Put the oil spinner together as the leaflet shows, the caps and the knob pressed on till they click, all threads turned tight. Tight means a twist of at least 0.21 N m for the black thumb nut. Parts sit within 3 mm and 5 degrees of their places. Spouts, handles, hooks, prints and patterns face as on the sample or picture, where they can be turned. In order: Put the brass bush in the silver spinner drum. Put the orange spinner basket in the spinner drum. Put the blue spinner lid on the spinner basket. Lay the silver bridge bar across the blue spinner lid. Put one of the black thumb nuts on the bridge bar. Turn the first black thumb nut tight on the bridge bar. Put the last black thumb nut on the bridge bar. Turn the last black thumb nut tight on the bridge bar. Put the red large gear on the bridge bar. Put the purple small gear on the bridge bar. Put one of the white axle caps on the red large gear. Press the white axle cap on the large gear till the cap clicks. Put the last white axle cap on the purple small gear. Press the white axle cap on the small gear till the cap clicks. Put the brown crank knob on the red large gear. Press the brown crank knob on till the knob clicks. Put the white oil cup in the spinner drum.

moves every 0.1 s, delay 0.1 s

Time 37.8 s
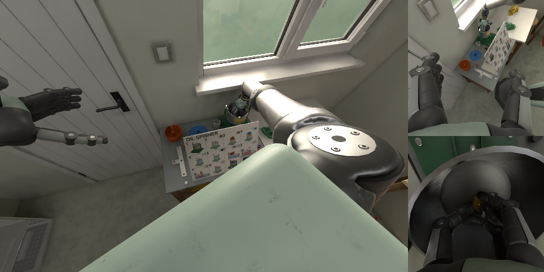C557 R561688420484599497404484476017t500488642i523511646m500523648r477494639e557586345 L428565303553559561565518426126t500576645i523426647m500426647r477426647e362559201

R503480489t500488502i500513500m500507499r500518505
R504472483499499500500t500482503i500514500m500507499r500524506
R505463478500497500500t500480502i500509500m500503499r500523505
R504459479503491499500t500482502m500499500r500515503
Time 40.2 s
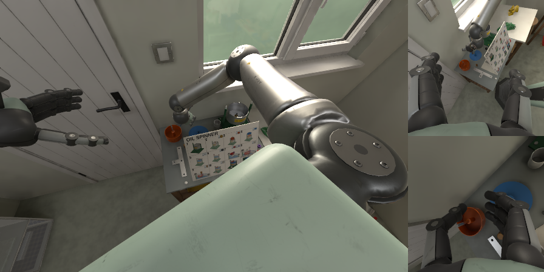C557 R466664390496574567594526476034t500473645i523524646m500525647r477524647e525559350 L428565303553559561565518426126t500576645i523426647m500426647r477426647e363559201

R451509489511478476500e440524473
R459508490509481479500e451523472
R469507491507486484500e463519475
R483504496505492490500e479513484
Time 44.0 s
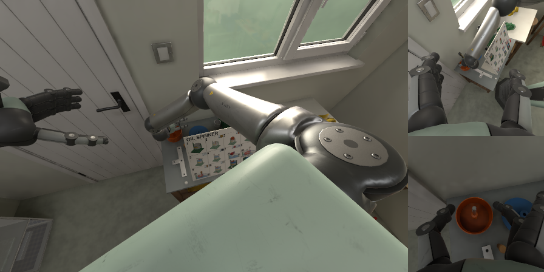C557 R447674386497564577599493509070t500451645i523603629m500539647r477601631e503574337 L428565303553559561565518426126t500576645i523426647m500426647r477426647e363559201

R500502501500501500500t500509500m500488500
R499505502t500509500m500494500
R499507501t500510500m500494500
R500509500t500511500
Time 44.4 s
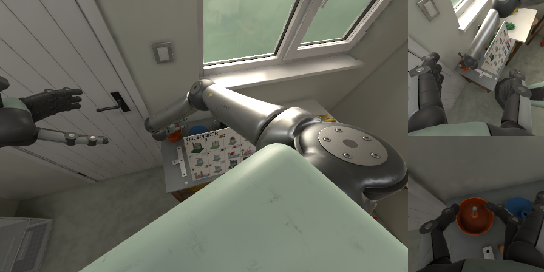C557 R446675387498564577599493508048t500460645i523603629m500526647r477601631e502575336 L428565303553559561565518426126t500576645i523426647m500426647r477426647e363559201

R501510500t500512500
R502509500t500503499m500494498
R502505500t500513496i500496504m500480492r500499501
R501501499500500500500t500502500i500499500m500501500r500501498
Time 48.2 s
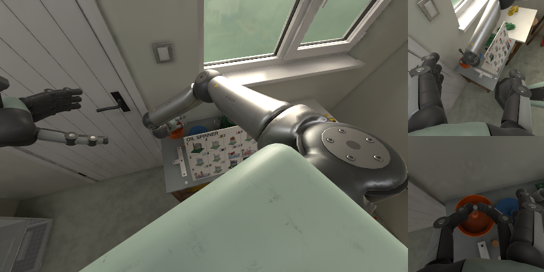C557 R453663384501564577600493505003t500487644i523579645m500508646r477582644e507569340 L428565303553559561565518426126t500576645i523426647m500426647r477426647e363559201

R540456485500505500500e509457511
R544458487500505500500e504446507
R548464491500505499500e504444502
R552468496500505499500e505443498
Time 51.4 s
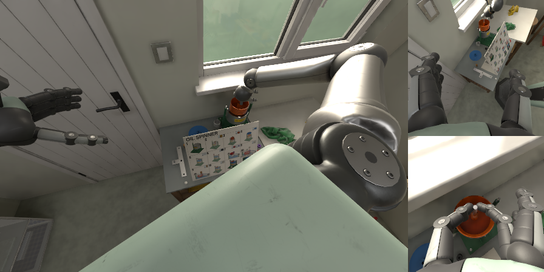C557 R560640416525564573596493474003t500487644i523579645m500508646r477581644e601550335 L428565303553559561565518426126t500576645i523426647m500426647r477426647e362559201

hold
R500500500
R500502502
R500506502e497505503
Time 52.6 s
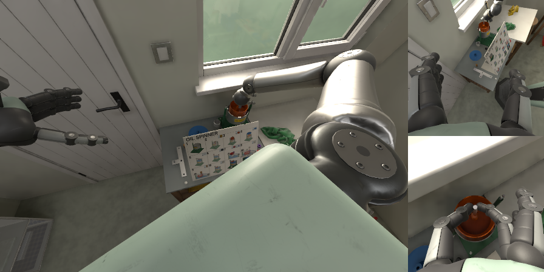C557 R560647418525564573596493474003t500487644i523579645m500508646r477581644e599554336 L428565303553559561565518426126t500576645i523426647m500426647r477426647e362559201

hold
hold
hold
R500498498
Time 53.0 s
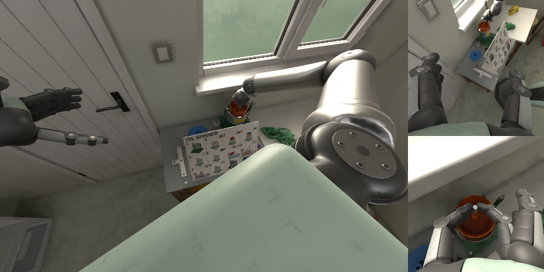C557 R560647418525564573596493474003t500487644i523579645m500508646r477581644e599554336 L428565303553559561565518426126t500576645i523426647m500426647r477426647e362559201

hold
hold
hold
hold
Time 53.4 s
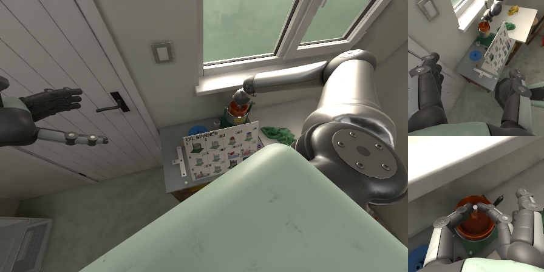C557 R560647417525564573596493474003t500487644i523579645m500508646r477581644e600554336 L428565303553559561565518426126t500576645i523426647m500426647r477426647e362559201

R500499499
R500501499
R500503499
R500504498
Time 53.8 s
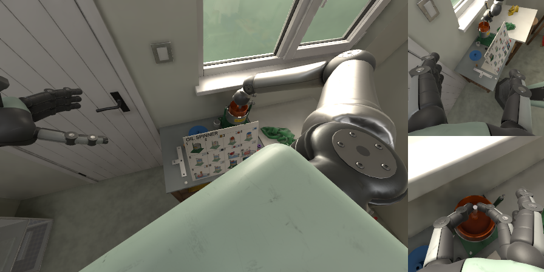C557 R560648418525564573596493474003t500487644i523579645m500508646r477581644e599554336 L428565303553559561565518426126t500576645i523426647m500426647r477426647e362559201

R500504498
R500504499
R500504499
R501504498
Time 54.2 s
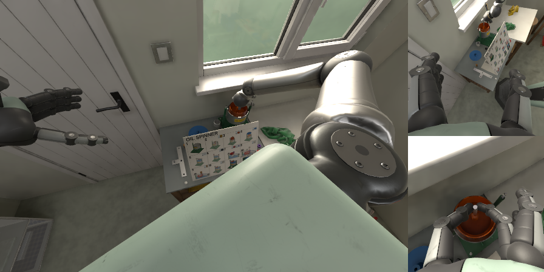C557 R560650418524564573596493474003t500487644i523579645m500508646r477581644e598555337 L428565303553559561565518426126t500576645i523426647m500426647r477426647e362559201

R500499499500500500500
R501498499
hold
hold
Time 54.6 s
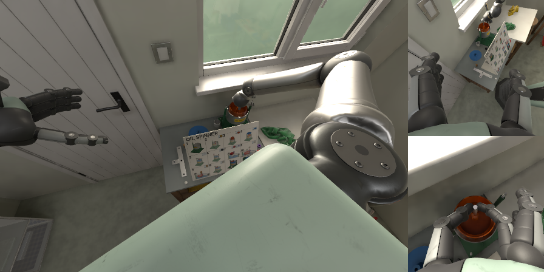C557 R560650418525564573596493474003t500487644i523579645m500508646r477581644e598555337 L428565304553559561565518426126t500576645i523426647m500426647r477426647e362559201

R500499498
hold
hold
R501497499
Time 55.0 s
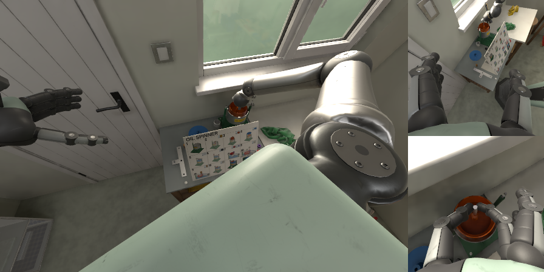C557 R560650418524564573596493474003t500487644i523579645m500508646r477581644e599555337 L428565303553559561565518426126t500576645i523426647m500426647r477426647e362559201

R501495499
R500495499
hold
hold
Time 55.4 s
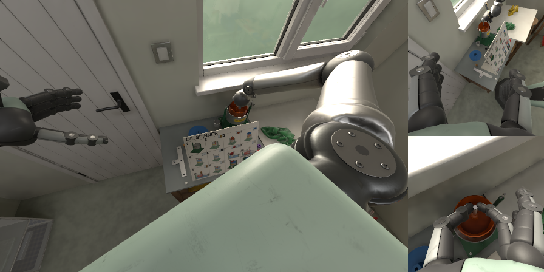C557 R560649418525564573596493474003t500487644i523579645m500508646r477581644e599554337 L428565303553559561565518426126t500576645i523426647m500426647r477426647e362559201

hold
R499498499499500500500
R499499499497500500500
R499500498
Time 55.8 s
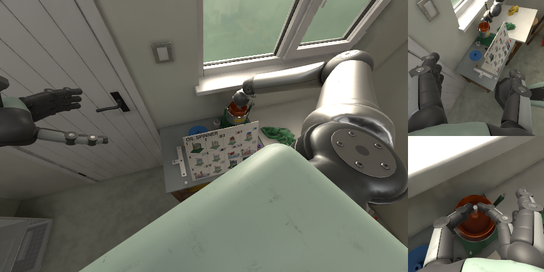C557 R559649418524565572596493474003t500487644i523579645m500508646r477581644e599554337 L428565303553559561565518426126t500576645i523426647m500426647r477426647e362559201

R500502499
R500503499
R500504499
R500504498
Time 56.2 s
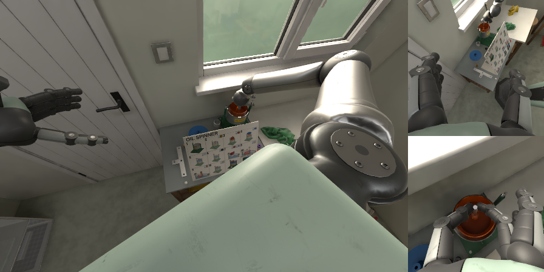C557 R559651418525566571596492474003t500487644i523579645m500508646r477581644e598555337 L428565303553559561565518426126t500576645i523426647m500426647r477426647e362559201

R500504498
R499504498
R499504499
R500503499
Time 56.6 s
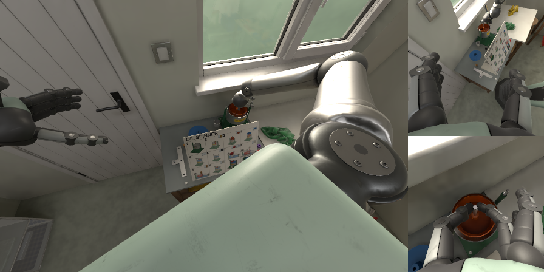C557 R559653417524566571596492474003t500487644i523579645m500508646r477581644e597555338 L428565303553559561565518426126t500576645i523426647m500426647r477426647e362559201

R501503498
R501503498
R500504499
R500504499
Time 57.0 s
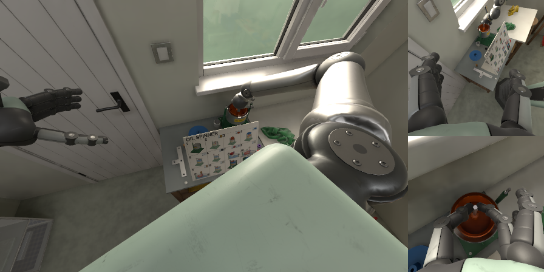C557 R559655418525566571596492474003t500487644i523579645m500508646r477581644e596556339 L428565303553559561565518426126t500576645i523426647m500426647r477426647e362559201

R500504498
R500504498
R499503499
R499503499
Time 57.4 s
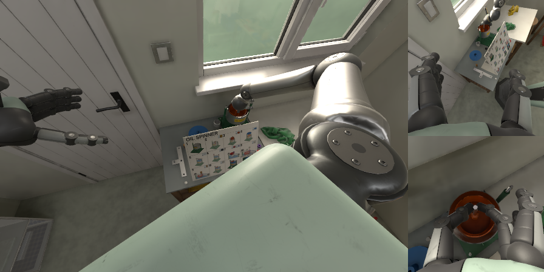C557 R559657418525566571596492474003t500487644i523579645m500508646r477581644e595557339 L428565303553559561565518426126t500576645i523426647m500426647r477426647e362559201

R500505499499500500500
R500499499500500500500
R501498499
hold
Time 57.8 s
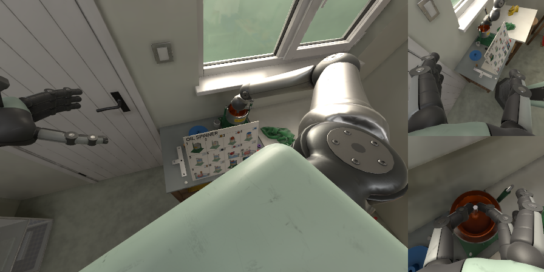C557 R559657418525566571596492474003t500487644i523579645m500508646r477581644e595557340 L428565304553559561565518426126t500576645i523426647m500426647r477426647e362559201

hold
hold
hold
R500499499499500500500t500511496i500499500m500482491
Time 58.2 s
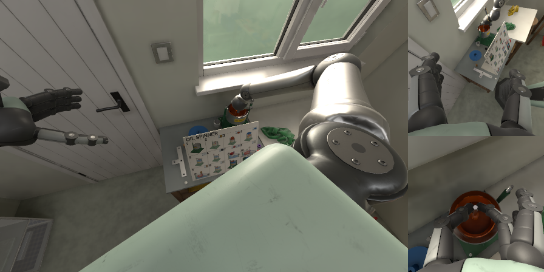C557 R559657418525566571596492474003t500487644i523579645m500508646r477581644e595557339 L428565303553559561565518426126t500576645i523426647m500426647r477426647e362559201

Rt500504499m500494498
Rt500499500i500501500m500501500
Ri500501500
hold
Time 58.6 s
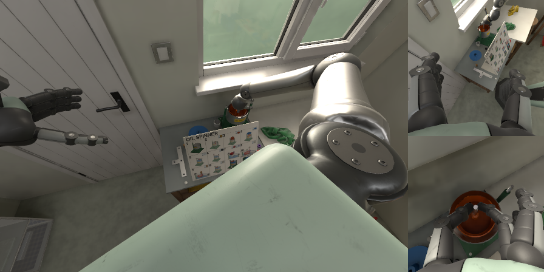C557 R559657418525566571596492474007t500486644i523579645m500510647r477581644e595557339 L428565303553559561565518426126t500576645i523426647m500426647r477426647e362559201

Rt500499499m500500499
Rt500497500m500502500
Rt500492500i500508496m500509500r500507496
Rt500488501i500513492m500513500r500512492
Rt500487501i500514492m500514500r500516489
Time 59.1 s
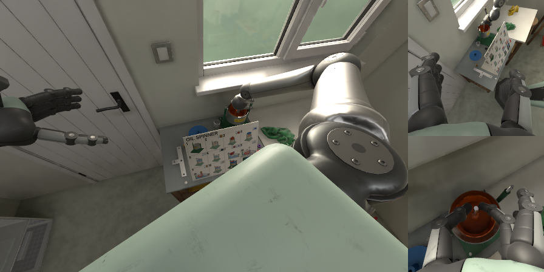C557 R559657418525566571596492474016t500481644i523583643m500515647r477584642e595557339 L428565303553559561565518426126t500576645i523426647m500426647r477426647e362559201

Rt500487500i500512492m500513500r500512491
Rt500487500i500511492m500512500r500510492
Rt500491500i500505495r500506495
Rt500496500i500504497r500504497
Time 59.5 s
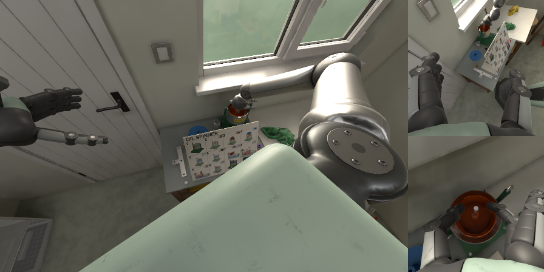C557 R559657418525566571596492474045t500467645i523598634m500530647r477599632e595557339 L428565303553559561565518426126t500576645i523426647m500426647r477426647e362559201

Ri500504496
Ri500504496r500501499
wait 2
Ri500507494
R500498499
R500496499i500504496
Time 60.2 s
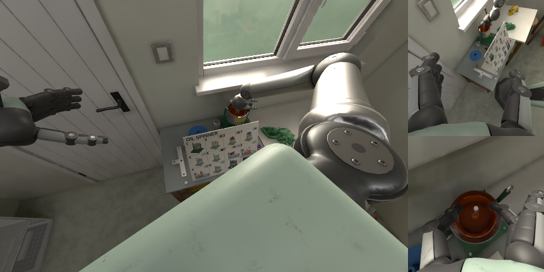C557 R559657418525566571596492474051t500465645i523600632m500533647r477602629e595557339 L428565303553559561565518426126t500576645i523426647m500426647r477426647e362559201

R499486498
R497475497
R487465494i500501499
R476460491
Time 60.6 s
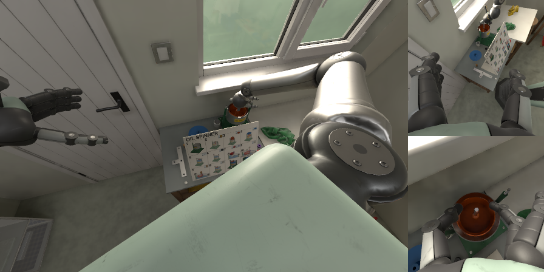C557 R559652417524566571596492474051t500465645i523602630m500533647r477602629e597555338 L428565303553559561565518426126t500576645i523426647m500426647r477426647e362559201

R465460487
R457463484499500499500
R452469482497498499500e463489522
R449474480494496500500e460484520
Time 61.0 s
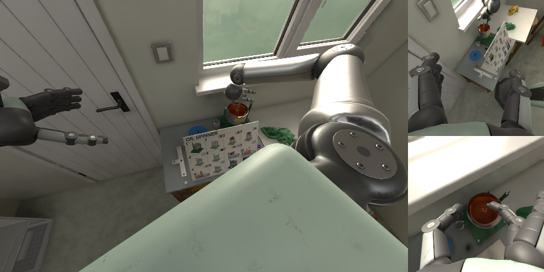C557 R545636412524567570596492475051t500465645i523603629m500533647r477602629e591552342 L428565304553559561565518426126t500576645i523426647m500426647r477426647e362559201

R447482477492495500500e452474520
R447492476492495500500e447468517
R449505477493494500500e451481513
R453519479492494501500e458500510
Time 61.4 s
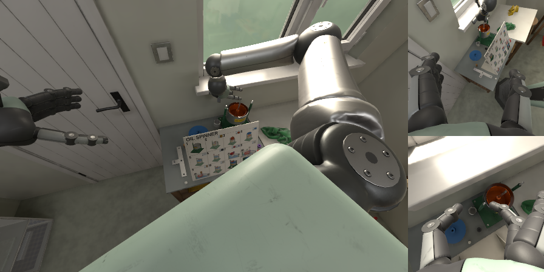C557 R522628403519574565598490483051t500465645i523603629m500533647r477602629e573542349 L428565303553559561565518426126t500576645i523426647m500426647r477426647e362559201

R461535482492494501500
R469545486492494501500
R478553488492493501500
R483554491493493502500
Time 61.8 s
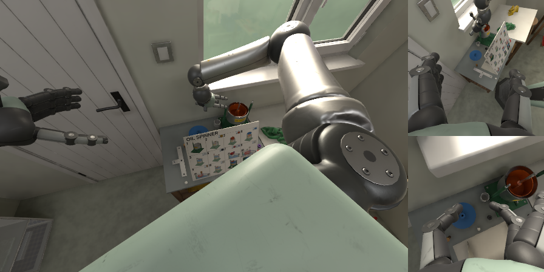C557 R503645395512582557599489494051t500465645i523603629m500533647r477602629e556548353 L428565303553559561565518426126t500576645i523426647m500426647r477426647e363559201

R485555492493493502500
R486555492494494502500
R486557492495494502500
R487556493496495502500
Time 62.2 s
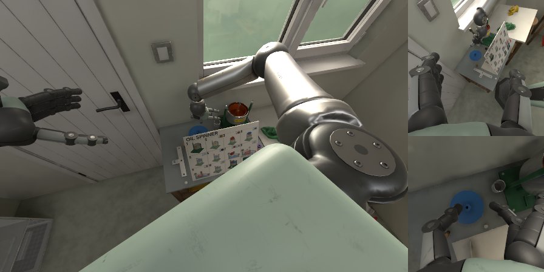C557 R497666392506586550600491503051t500465645i523603629m500533647r477602629e552558353 L428565303553559561565518426126t500576645i523426647m500426647r477426647e362559201

R489551494
R492546495499499501500
R495536496
R498525498
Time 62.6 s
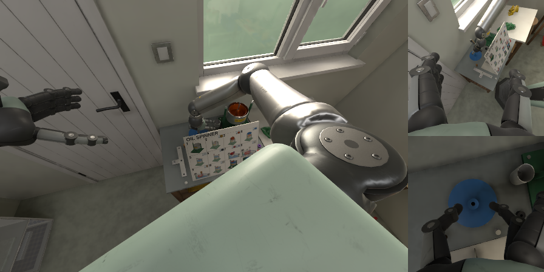C557 R492689389503589546599492508051t500465645i523603629m500533647r477602629e543572350 L428565303553559561565518426126t500576645i523426647m500426647r477426647e363559201

R500513499
hold
R501499499
hold
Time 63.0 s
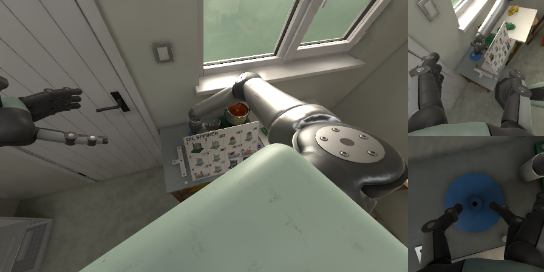C557 R491697389503588546599492508051t500465645i523603629m500533647r477602629e541576349 L428565303553559561565518426126t500576645i523426647m500426647r477426647e363559201

hold
hold
R501499500
R501499501
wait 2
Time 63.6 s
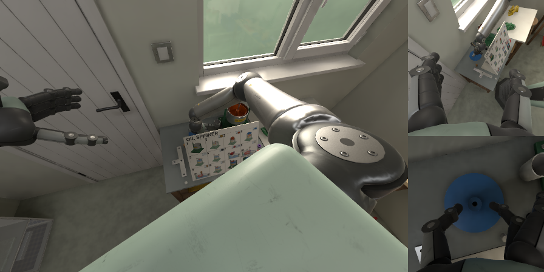C557 R491697389503588547599493508051t500465645i523603629m500533647r477602629e541576349 L428565303553559561565518426126t500576645i523426647m500426647r477426647e363559201

hold
R500502501
R499505502501500501500
R499508501
R500509500
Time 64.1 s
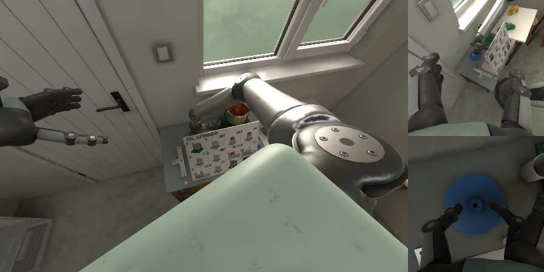C557 R491698390502588547599493508051t500465645i523603629m500533647r477602629e540578348 L428565303553559561565518426126t500576645i523426647m500426647r477426647e363559201

R501509499
R502508499
R501505500
hold
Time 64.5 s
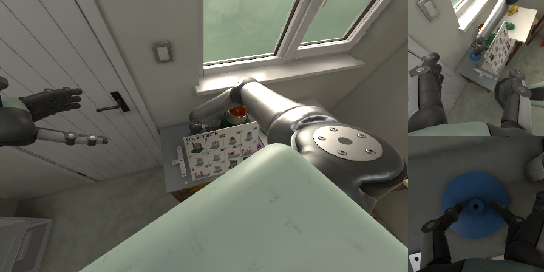C557 R491702390502588547599493508051t500465645i523603629m500533647r477602629e539580347 L428565303553559561565518426126t500576645i523426647m500426647r477426647e363559201

hold
R501499499
Rt500502500m500498500
Rt500505500m500495500
Rt500508500m500491500
Rt500511500m500489500
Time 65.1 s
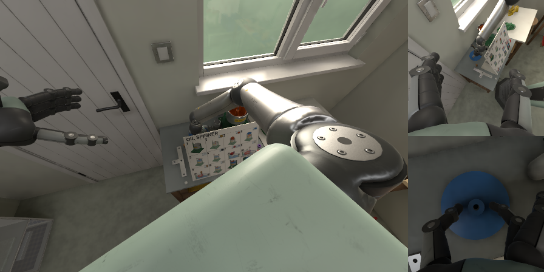C557 R491702390502588547599493508048t500466645i523603629m500532647r477602629e538581347 L428565303553559561565518426126t500576645i523426647m500426647r477426647e363559201

Rt500512500m500489500
Rt500503499i500499501m500496499
Rt500506498i500496503m500489496r500497503
Rt500511496i500494505m500481493r500495504
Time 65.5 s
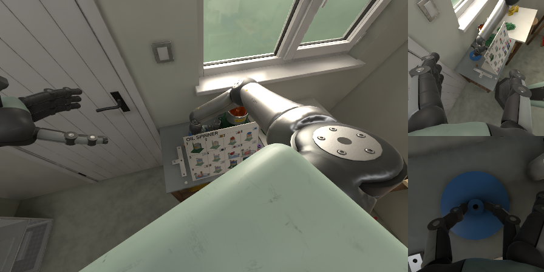C557 R491702390502588547599493508028t500476645i523603629m500522647r477602629e538581347 L428565303553559561565518426126t500576645i523426647m500426647r477426647e363559201

Rt500515495i500494505m500478491r500494505
Ri500494505m500480492r500494505
Rt500516495i500494505m500479492r500494505
Ri500493505r500493505
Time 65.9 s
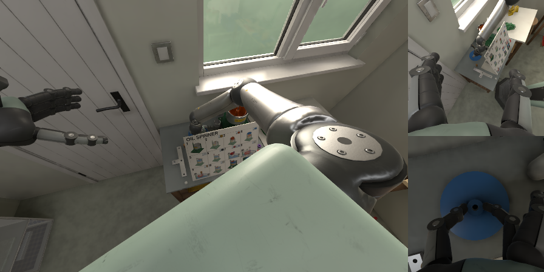C557 R491703390502588547599493508025t500477644i523595635m500519646r477596634e538581347 L428565303553559561565518426126t500576645i523426647m500426647r477426647e363559201

Ri500493504r500493504
Ri500493504m500478491r500493504
Ri500493504r500493504
Ri500493504r500493504
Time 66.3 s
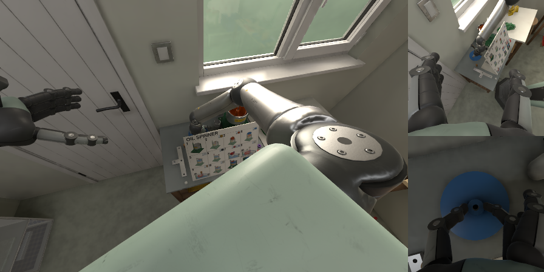C557 R491703390502588547599493508025t500478644i523588640m500520646r477588639e538581347 L428565303553559561565518426126t500576645i523426647m500426647r477426647e363559201

Ri500493504r500493504
Ri500494503r500493503
hold
hold
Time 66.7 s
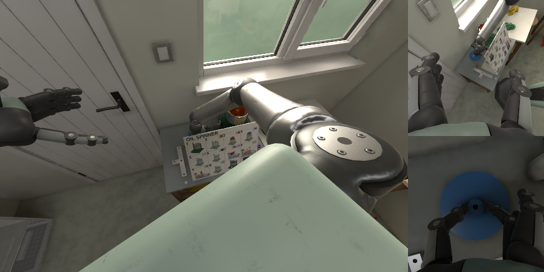C557 R491703390502588547599493508025t500478644i523580644m500520646r477579644e538581347 L428565303553559561565518426126t500576645i523426647m500426647r477426647e363559201

R500486500
R499472501500501500500
R494460507500503500500
R493454511500506500500
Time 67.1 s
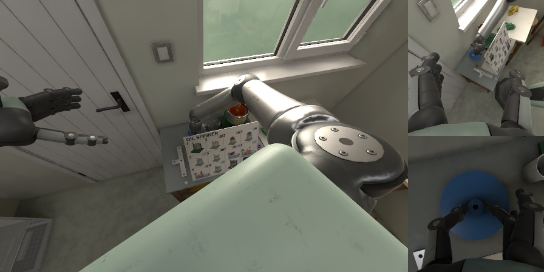C557 R490697391502588547599493508025t500478644i523578645m500520646r477578645e540577349 L428565303553559561565518426126t500576645i523426647m500426647r477426647e363559201

R507450507499508500500
R526451498499509499500
R540457490500509499500
R546460486500509500500
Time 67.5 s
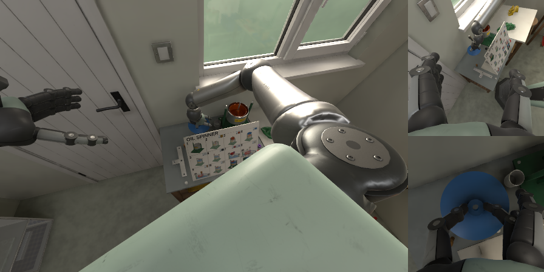C557 R494677393507588546600493497025t500478644i523578645m500520646r477578645e547566352 L428565303553559561565518426126t500576645i523426647m500426647r477426647e363559201

R549463485500509500500
R549464485500510499500
R550466488500510499500e540481493
R551469493500509499500e542483490
